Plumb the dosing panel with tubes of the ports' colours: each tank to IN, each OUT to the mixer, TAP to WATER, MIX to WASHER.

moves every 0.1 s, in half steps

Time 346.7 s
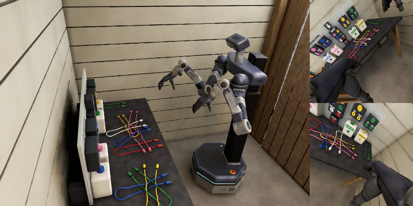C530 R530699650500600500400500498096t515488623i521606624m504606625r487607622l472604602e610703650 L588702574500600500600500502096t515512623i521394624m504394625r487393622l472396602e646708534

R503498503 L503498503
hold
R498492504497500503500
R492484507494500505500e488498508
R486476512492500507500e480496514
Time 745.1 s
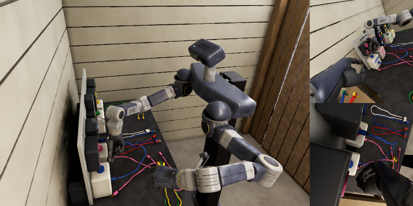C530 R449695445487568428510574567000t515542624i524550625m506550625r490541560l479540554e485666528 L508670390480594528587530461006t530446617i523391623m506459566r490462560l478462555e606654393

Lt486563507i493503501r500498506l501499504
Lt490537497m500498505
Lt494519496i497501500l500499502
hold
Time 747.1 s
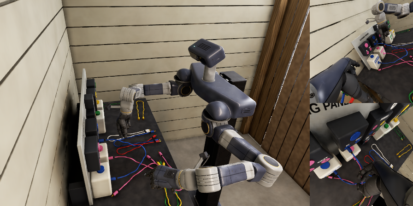C530 R463684480521587455449549571011t515534624i524560625m506559625r490540566l479539559e475655555 L508670390480594528587530461071t515512623i515395624m506457574r490460566l479461560e605654393

R505486580511468509500t500498500m500502500e496448582 Le496500498
R503486584510468512500i500501500e504422597
R502484588509466513500i500501500e515420598
R502484588508466512500m500501500e528422600
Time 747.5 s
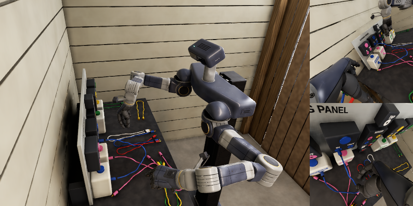C530 R464681496523591466431540561014t514532624i524561625m506561625r490540566l479539559e476641575 L508670390480594528587530461071t515512623i515395624m506457574r490460566l479461560e606654394

R501486591508466512500t501499500i500502500m500501500e539428598
R501486591506466513500m500501500e537476595
R499486591506466513500t500498500m500502500e530522587
R497488592503468513500m500501500e536540591
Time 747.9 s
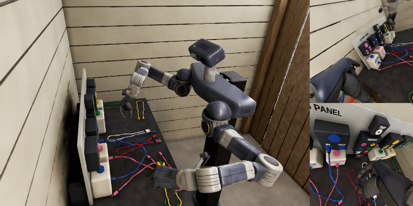C530 R464678518520595478412528539017t515531624i524563625m506563625r490540566l479539559e484635596 L508670390480594528587530461071t515512623i515395624m506457574r490460566l479461560e606654394

R496488593503468513500t500498500i500501500m500502500
R496488593503466516500m500501500
R497488592503466516500i500502500m500501500
R499488591500466516500t500499500m500501500
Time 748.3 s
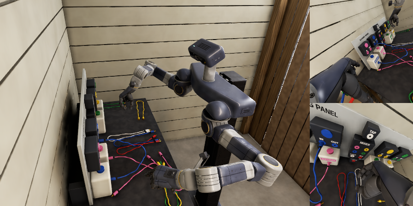C530 R462676536515597483404518519020t515530624i524564625m506564625r490540566l479539559e497643617 L508670390480594528587530461071t515512623i515395624m506457574r490460566l479461560e605654393

R497490589499466514500t500499500i500502500e588548578
R496492588499466514500m500501500e588554566
R495490586499466514500t500498500m500502500e587562552
R495490583497466515500e582564538
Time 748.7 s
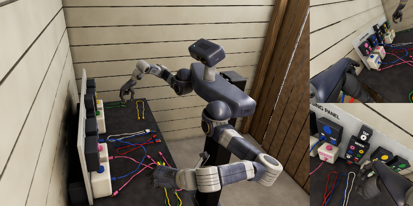C530 R461674555508599486400507494022t515529624i524566625m506565626r490540566l479539559e516655631 L508670390480594528587530461071t515512623i515395624m506457574r490460566l479461560e605654393

R495492580497466515500m500501500e575564526
R497494576495466515500e568562515
R496492572493466514500
R496494569493466514500
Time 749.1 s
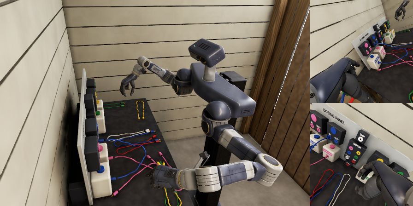C530 R459672574500598482406494466024t515527624i524566625m506567626r490540566l479539559e531668635 L508669390480594528587530461071t515512623i515395624m506457574r490460566l479461560e605654393

R496496566493466514500
R497494561493466514500
R496494554492466512500
R496496548491466511500
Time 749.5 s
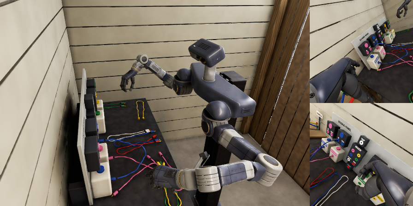C530 R458671587496597475419482444024t515527624i524566625m506567626r490540566l479539559e535677634 L508670390480594528587530461071t515512623i515395624m506457574r490460566l479461560e605654393

R497496542491466511500
R499496535491468511500e489502496
R499498530491472508500
R500498524494480505500
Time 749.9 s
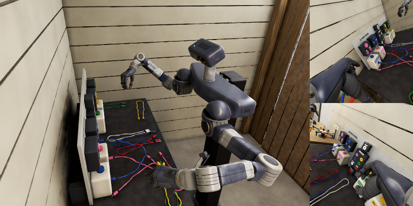C530 R457670595495594467436472429024t515527624i524566625m506567626r490540566l479539559e532678632 L508670390480594528587530461071t515512623i515395624m506457574r490460566l479461560e605654393

R500498516497488503500
hold
hold
hold
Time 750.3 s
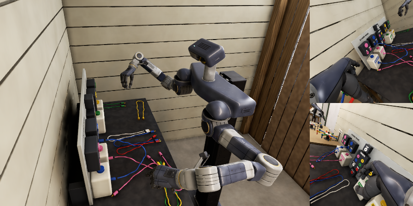C530 R457670597496594465440470426024t515527624i524566625m506567626r490540566l479539559e531678632 L508670390480594528587530461071t515512623i515395624m506457574r490460566l479461560e605654393

hold
hold
B499493500
B496480500
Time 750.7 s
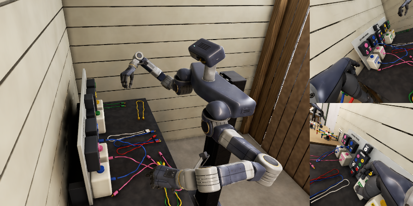C530 R457670598496594466440471426024t515527624i524566625m506567626r490540566l479539559e531678633 L508670391480594528587530462071t515512623i515395624m506457574r490460566l479461560e605654394

R502500509498500501500 B493466500
B490455500
R502504517 B489446500
B488442500
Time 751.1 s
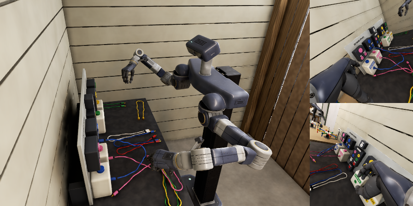C530 R456670621496594465440469426024t515527624i524566625m506567626r490540566l479539559e531678652 L507669414480594528587530461071t515512623i515395624m506457574r490460566l479461560e605653413

B488443499
B489447499
B491455500
B493465500
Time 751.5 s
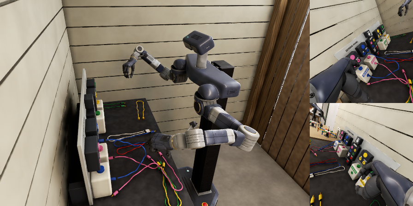C530 R455670642496593465440469426024t515527624i524566625m506567626r490540566l479539559e529678676 L506669435480594527587530461071t515512623i515395624m506457574r490460566l479461560e603654437

B495478500
B498491500
hold
hold
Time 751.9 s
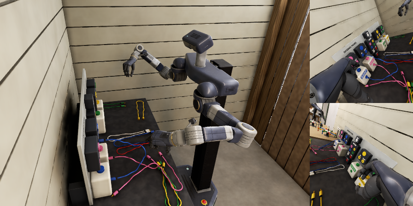C530 R455670647496594465440469426024t515527624i524566625m506567626r490540566l479539559e529678682 L506669441480594527587530461071t515512623i515395624m506457574r490460566l479461560e603654443

hold
hold
hold
hold
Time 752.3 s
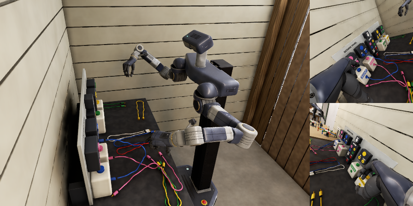C530 R455670647496594465440470426024t515527624i524566625m506567626r490540566l479539559e529678682 L506670440480594528587530461071t515512623i515395624m506457574r490460566l479461560e603654443

hold
hold
L497510505500502500500t500494501i500504501
L492522518499506498500t500491501i500509501
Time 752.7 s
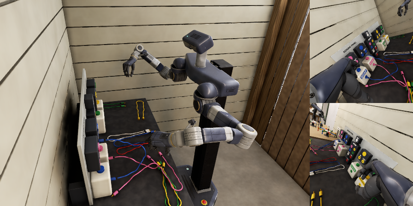C530 R455670647496594465440470426024t515527624i524566625m506567626r490540566l479539559e529678682 L505671441481594528587530460066t515509624i515398625m506457574r490460566l479461560e603654443

L483540533495516497500t500492501i500510501
L477556546492524497500t500491500i500507500e470518489
L473568552490528495500t500491497i500509494e463516487
L473574555489532496500t500493498i500507495e457518487
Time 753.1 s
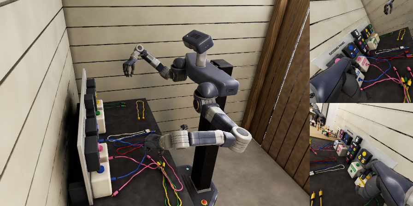C530 R455670647496594465440470426024t515527624i524566625m506567626r490540566l479539559e529678682 L500684451489596525579524443047t515496623i515412623m506457574r490460566l479461560e597658441

L473576557489532496500t500493493i500509489
L473578557489532496500t500493491i501507488
L473580555487532498500t500490485i501511488e445526492
L473580552487532498500t501488488i501510493e441518493
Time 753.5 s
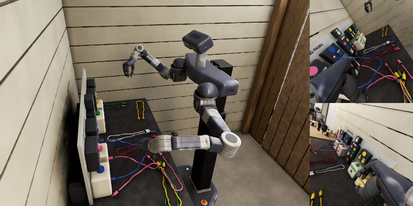C530 R455670647496594465440470426024t515527624i524566625m506567626r490540566l479539559e529678682 L493702463497598518562516423031t516486611i516423609m506457574r490460566l479461560e586664439

L474578549489532499500t501488493i501510498e439524497
L475576545487532500500t501490498i501505500e439524500
L481570540487534500500t501497500i501505500e443520501
L487566534489534502500e446522504
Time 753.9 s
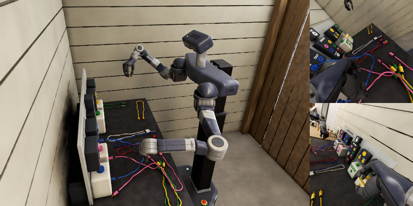C530 R455670647496594465440470426024t515527624i524566625m506567626r490540566l479539559e529678682 L489717471501599510544509411017t517476607i517431608m506457574r490460566l479461560e573668438

L497560534489532502500e460518505
L509554532489530502500t500498500e473514505
L519544526490524503500e490512503
L525534520494518502500t500497500e500510503
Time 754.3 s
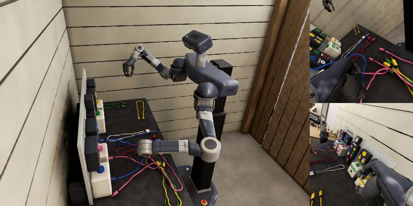C530 R455670647496594465440470426024t515527624i524566625m506567626r490540566l479539559e529678682 L490730478500600501521501402015t517475607i518433608m506457574r490460566l479461560e567672439

L523520515497510503500t500500499i500503499
L515510508498504501500t500496498i501506498m500500498r500499498l500500498
L508504503t500499499i500502499m500499500r500499500l501500500
Lt500499500i499498500m500500501
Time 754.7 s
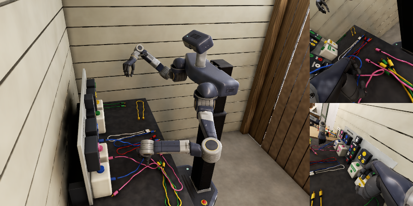C530 R455670647496594465440470426024t515527624i524566625m506567626r490540566l479539559e529678682 L493733480500600500517500402010t517472605i518437606m506457573r490460565l479461559e569673440

Li499496501l500500501
Lm500500501
hold
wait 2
L503500497
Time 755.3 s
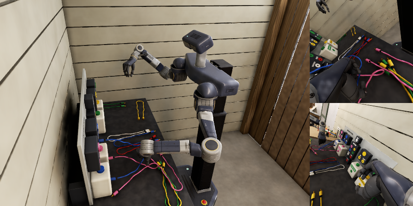C530 R455670647496594465440470426024t515527624i524566625m506567626r490540566l479539559e529678682 L493733480500600500518500402013t517473606i517433607m506457574r490459566l478461560e569673440

hold
hold
hold
L508506503i500501500
L515514505i500501500
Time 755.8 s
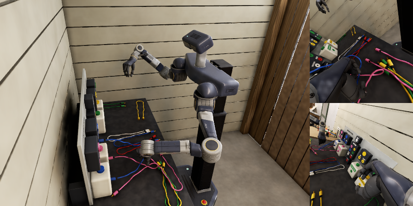C530 R455670647496594465440470426024t515527624i524566625m506567626r490540566l479539559e529678682 L493733480500600500518500402013t517473606i517433607m506457574r490459566l478461560e569673440

L525524508t500497499i500502499m500500499r500500499l500500499
L533532511t500499500i500501500m499500500r499500500l501500500
L533536511m499500500
L529534509t500501501m500500501r500500501
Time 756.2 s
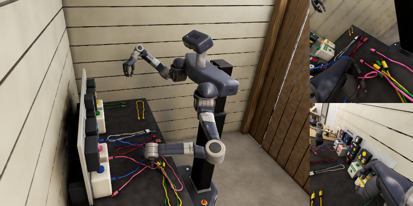C530 R455670647496594465440470426024t515527624i524566625m506567626r490540566l479539559e529678682 L498739482500600500518500402011t517471606i517434607m506457574r490459566l479461559e575677441

L519528507e511508504
L510522505
L506520500
L503520500
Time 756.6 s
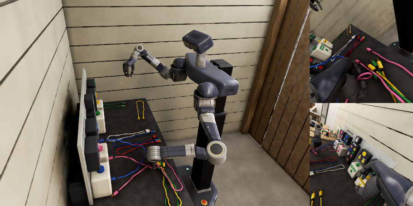C530 R455670647496594465440470426024t515527624i524566625m506567626r490540566l479539559e529678682 L502745483500600500518500402011t517472607i517434608m506457575r490459566l479461560e576680442

L502514499
L502510499
hold
hold
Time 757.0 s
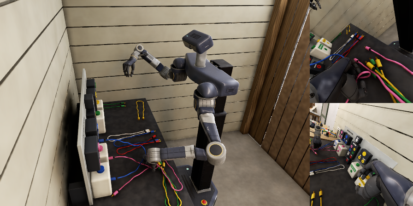C530 R455670647496594465440470426024t515527624i524566625m506567626r490540566l479539559e529678682 L502748483500600500518500402011t517472607i517434608m506457574r490459566l479461560e576681442

Lt500496500i500504500
Lt500495500
Li500505500
Li501505500
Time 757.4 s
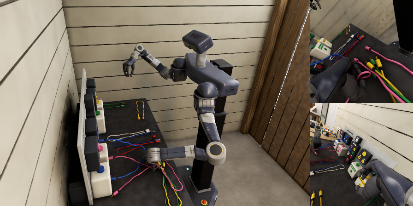C530 R455670647496594465440470426024t515527624i524566625m506567626r490540566l479539559e529678682 L502748483500600500518500402006t517468607i518438608m506457574r490459566l479461560e576681442

Li501505500
Lt501499500i501505500
Lt500498500i500505500
Lt500497500i500505500
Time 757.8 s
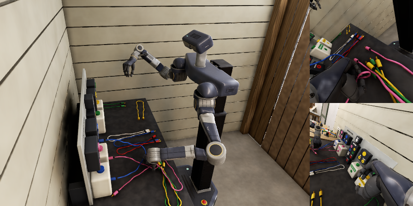C530 R455670647496594465440470426024t515527624i524566625m506567626r490540566l479539559e529678682 L502748483500600500518500402001t518466607i519444608m506457574r490459566l479461560e576681442

Lt500496500i500505500
Li501505500
Lt500497500i501505499
Lt500496499i501505498
